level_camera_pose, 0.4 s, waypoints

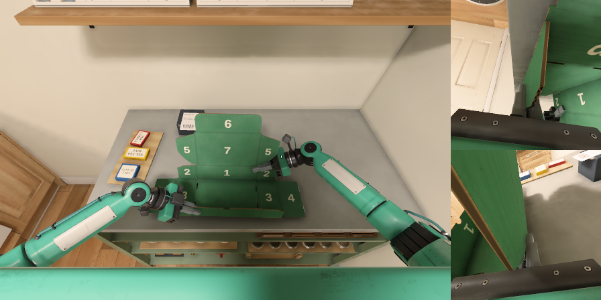R 117 663 431, -92 39 -5, 2 17 98, 3. L -96 666 264, 76 64 -1, 2 0 100, 3. Base. Head 0 52. Camera 1593, 0 79 62, 100 0 0
R529666358408539495502517598003 L476666316576564499502500600003 B500500500 E500500

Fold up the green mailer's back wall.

R530668355407537503502497600000 L477671316577564500500500600000
